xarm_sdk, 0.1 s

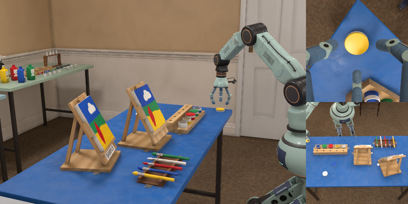R 285 -502 59, 0 0 -100, 9 100 0, 69, tips 0 -43 147, 37 21 147, -36 21 147. Base. Camera 427 1634 608, 12 -96 -25, -99 -12 -1
arm.set_servo_cartesian([284.6, -502.3, 59.1, 179.8, -0.2, 174.6])
arm.set_gripper_position(412)
arm.move_thumb(0.0, -42.6, 146.8)
arm.move_index(36.9, 21.4, 146.9)
arm.move_middle(-36.5, 21.2, 146.8)
base.move(0.0, 0.0, 0.0)

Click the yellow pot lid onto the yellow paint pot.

arm.set_servo_cartesian([285.0, -502.7, 35.2, 179.9, -0.2, 174.6])
arm.set_gripper_position(413)
arm.move_thumb(0.0, -43.0, 146.8)
arm.move_index(37.5, 21.6, 146.3)
arm.move_middle(-36.5, 21.4, 146.8)
base.move(0.2, 0.0, 0.0)
